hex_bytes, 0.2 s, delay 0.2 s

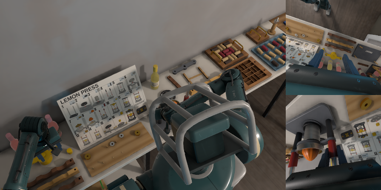R 75 1181 760, -19 74 65, -96 0 -28, 23. L -359 988 439, 0 100 0, -80 0 -60, 62. Base. Camera 1321, -1 81 58, 100 1 0

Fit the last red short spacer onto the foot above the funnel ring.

7FC8027F98008008009F3800800800800800800700800800800
